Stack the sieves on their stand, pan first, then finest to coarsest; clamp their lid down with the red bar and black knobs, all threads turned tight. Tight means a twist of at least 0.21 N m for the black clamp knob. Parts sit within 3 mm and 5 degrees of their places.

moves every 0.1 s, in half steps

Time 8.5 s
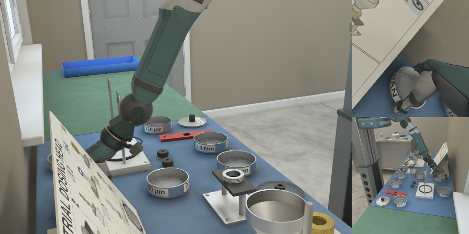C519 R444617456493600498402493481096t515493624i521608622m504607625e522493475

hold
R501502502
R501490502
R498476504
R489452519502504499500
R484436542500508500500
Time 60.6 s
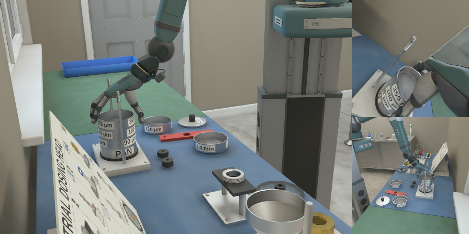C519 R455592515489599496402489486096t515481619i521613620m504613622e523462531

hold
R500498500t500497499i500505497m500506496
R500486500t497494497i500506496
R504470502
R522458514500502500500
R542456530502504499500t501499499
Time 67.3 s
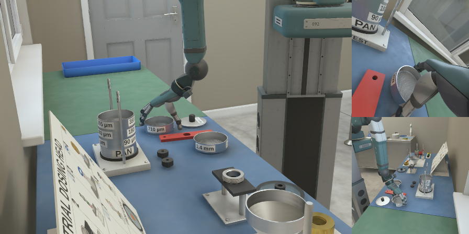C519 R483618571493600501403493525096t515481620i521613621m504611623e520479565

Rt500511504i500502498m500488502
Rt500501500m500489501
Rt500509503i499491504m500497501
Rt500523505i499481507m501491502
Rt500541505i499471507m501487501
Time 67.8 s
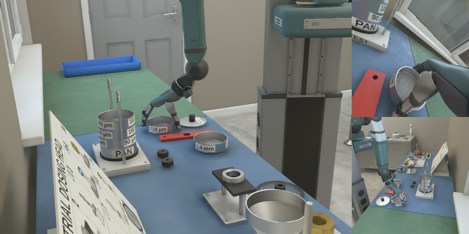C519 R483618571493600501403493525096t515485622i521611622m504604625e520479565

Rt501544504i499471506m501484501
Rm500483501
Ri499473505m500482500
hold
hold
R500490500
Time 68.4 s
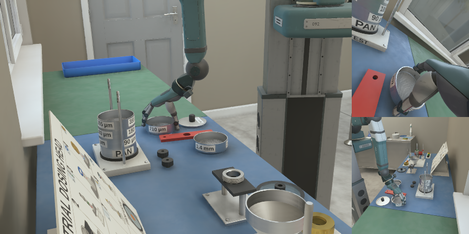C519 R483617571493600501403493525096t515490623i522608622m504605625e520479565

R499476496501498497500
R500454478501494497500
R498436458500490500500
R498426439500486500500
R499426426500482500500t501538502m502480500
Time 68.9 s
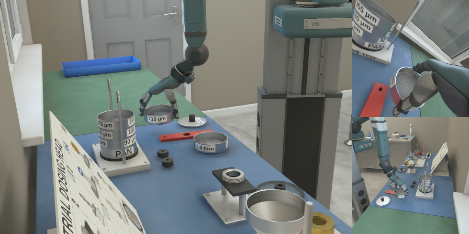C519 R483602561494600501402493516096t515491624i522608623m503605625e522466559

R497428420500480500500
R498430417500482500500
R497428416499482498500
R494430415499480498500
R480438415500480500500
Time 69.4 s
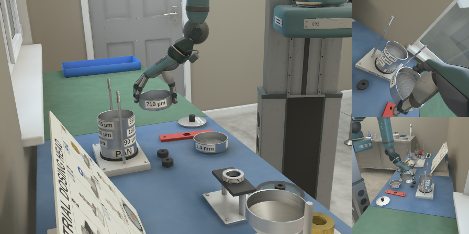C519 R482584539494600500400494498096t515491624i522608623m504605625e530448545

R464450416500482500500
R440468420498484501500
R427484426498486501500
R422496437500488500500
R427500448500492500500
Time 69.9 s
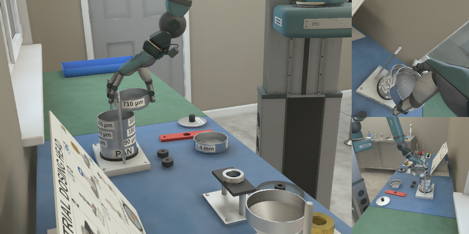C519 R464578520494600499401494484096t515491624i522608623m504605625e532446535

R437504463498496501500
R450508475498498501500
R471512488
R488514496t501536502i497473505m502479501
R497510499
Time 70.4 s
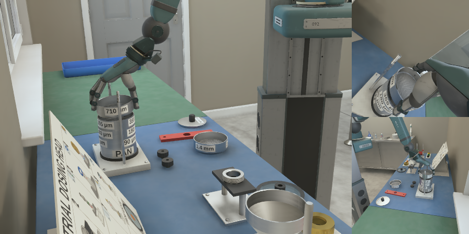C519 R455581515494600499402494483096t515491624i522608623m504605626e528453532

hold
hold
R501500502499502503500
R501502502496504505500
R503506501493506504500
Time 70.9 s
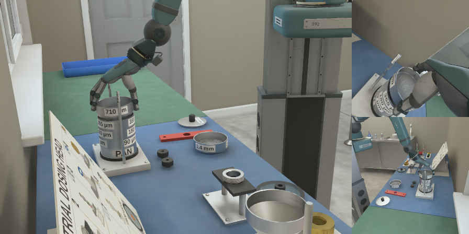C519 R455582515492600497401491485096t515492623i522608623m504605626e528454532

R503508501493506504500
R500512500
R500514500
R500510500
hold
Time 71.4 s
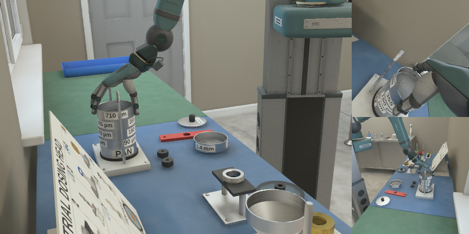C519 R455584515490599495401489487096t515492623i522608623m504605626e526456532

hold
Rt500518503i498487504m501489501
Rt500499500i500500501m500499500
Rt500498500i500502499m500502499
Rt500497499i500502498m500504497
Rt500494498i500505495m500508495
Rt500492496i499506494
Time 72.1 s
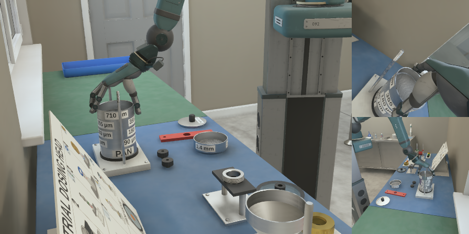C519 R455584515490599495401489487096t515486622i522614621m503610623e526456532

Rt500494496i499507493m501502499
Rt500499499i499501500
Ri500495504
Ri500493505
hold
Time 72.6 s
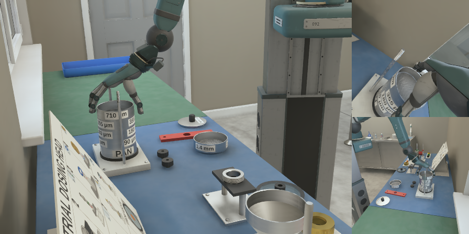C519 R455585515490599495401490487096t515481619i521614619m504612622e526456532

Rt500501500
hold
R500492500t500495497i500505496m500506496
R500480500t497494496
R511466502t497495497
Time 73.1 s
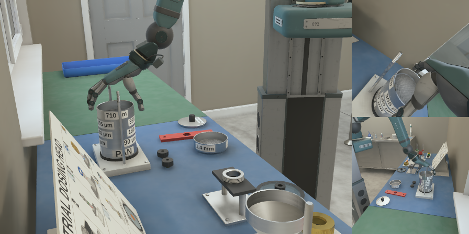C519 R455582515490599495401490487096t514477617i521616617m504617618e527455532

R530454506502500499500t501498498i500502499
R560460511503498498500
R588480516503496498500
R601500519505496497500
R605510521504498495500
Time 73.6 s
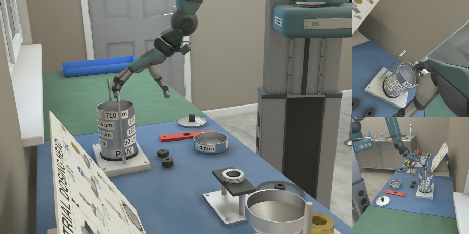C519 R476576519492600497402491485096t516476616i521618617m504618618e534443533

R605518521502498496500
R604530520502498496500
R599542519
R594552519
R593556520
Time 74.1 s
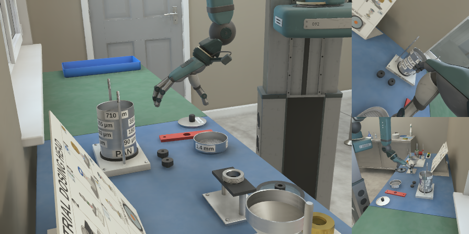C519 R503586525493600499402493484096t516476616i521618617m504618618e532446533

R590558520500502500500
R586558517
R579556517
R561550512
R536544507499502498500
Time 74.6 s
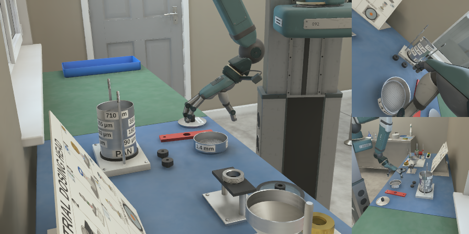C519 R523601529493600499401493485096t516476616i521618617m504618618e521467533

R517538503
R506532501
R503522501
hold
hold
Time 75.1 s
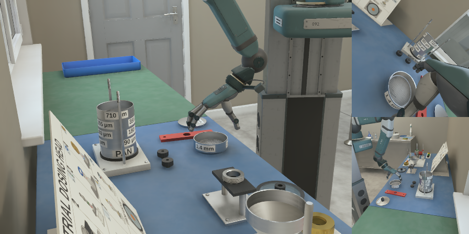C519 R525607530494600499401494486096t516476616i521618617m504618618e519476533

hold
R497510499
R497524499
R498538501
R498544501
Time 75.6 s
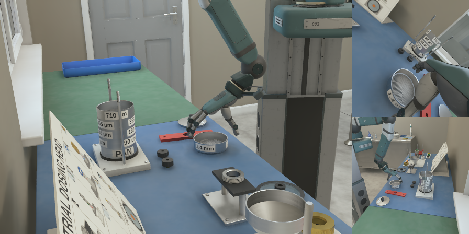C519 R524613530494600499401494486096t516476616i521618617m504618618e518481533

R500540500
R502530499
R500516500
R500504500
hold
Rt500502502i500495504m500495504
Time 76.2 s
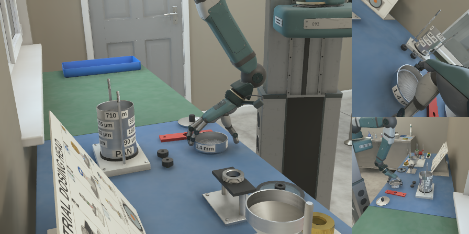C519 R525618530494600499401494486096t516476616i521618617m504618618e517488532

Rt500511507i500489507m500489507
Ri500493505m500488507
Rt500509505i500501498m500487504
Rt500502500m500488501
Rt500504502i500498501m500501500
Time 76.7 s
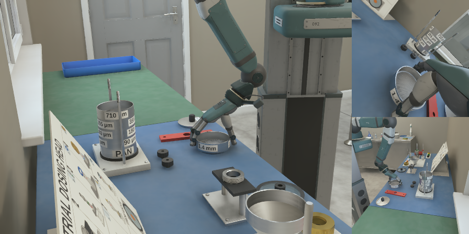C519 R525618530494600499401494486096t516484621i521615618m504604625e517488532

Rt500518505i500484507m500496501
Rt500534505i499473509m500492501
Rt501544503i499469507m500484501
Rt501541503m500484501
Rt501536502i499470506m500483501
Ri499470506
Rm501483501
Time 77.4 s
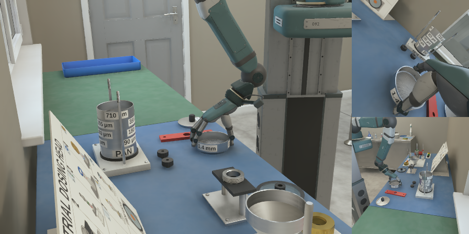C519 R525618529493600498401493486096t515492623i521609622m504605625e517488532

R498500501
R498488501
R494472499
R478446496502498499500
R458424492
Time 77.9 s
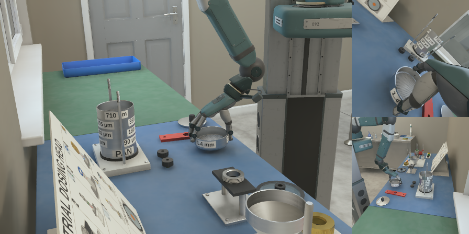C519 R522612529494600499401494485096t515492623i522609622m504605625e518480532

R442416488
R433414487
R431414486500500500500
R428414485
R425414485501498502500
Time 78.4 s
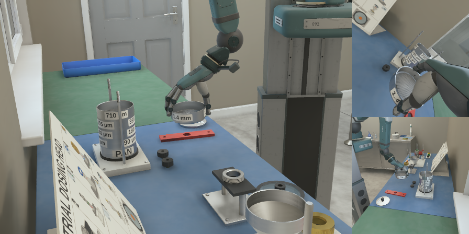C519 R505589525494600499401494485096t515492623i522609622m504605625e530450533

R425416485
R417428483
R406442481
R397462479500500500500t500537502i498473506m501482501
R394482477
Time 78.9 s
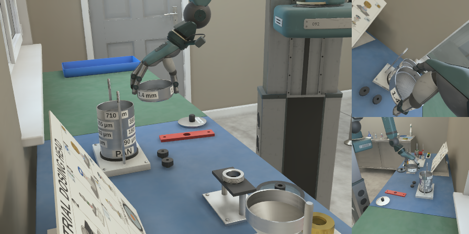C519 R481571521494600499402494483096t515492623i522609622m504605625e539437534

R396494478
R403498480499498503500
R420504484
R440508489
R465514494
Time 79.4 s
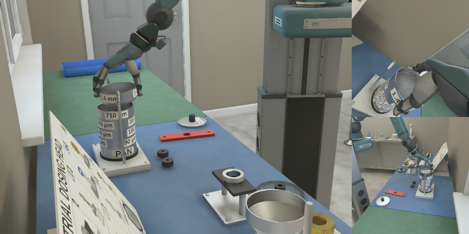C519 R457572515494600499402494483096t514492623i522610622m504605626e533445533

R486516497
R497510499
Rt502536503i497472506m502481501
R501498502500500500500
hold
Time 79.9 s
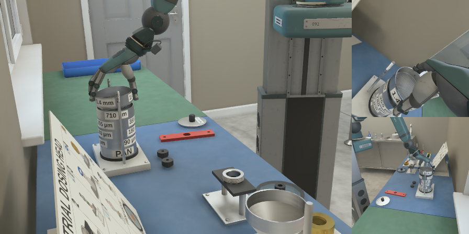C519 R455574515494600499402493483096t515491623i521610622m504605626e531448532

hold
R500500500498502501500
R502502499495504503500
R503504501494506506500
R504504502494506506500
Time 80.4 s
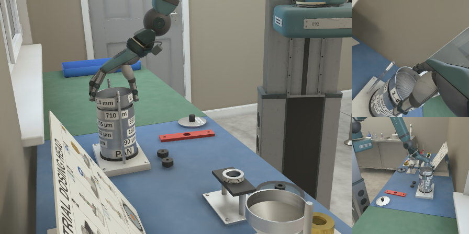C519 R455575515491600496401491486096t515491624i521610622m504605626e531448532

R501506502495506503500
R501508502495504503500
R501512502
R500514500
R500508500
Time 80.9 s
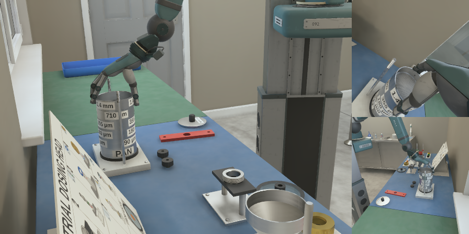C519 R455577515488599494401488489096t515491624i521610622m504605626e529451532

hold
hold
hold
R500500500500500500500
Rt500536503
hold
hold
R500498500
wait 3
R500500500t500526503i498481505m502487501
Rt500507502i499495502m501496501
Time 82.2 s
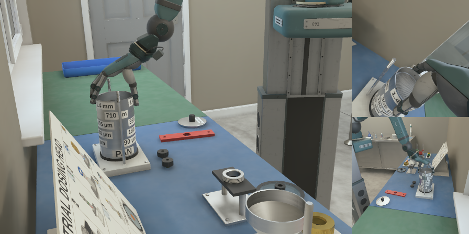C519 R455577516489599494401488489096t515491623i521610622m504605626e529451533

Rt500499500i500501499m500501499
Rt500497499i500503498m500503498
Rt500496499i500504497m500505497
Rt500490495i500507495m500509494
Ri500503498m500506496
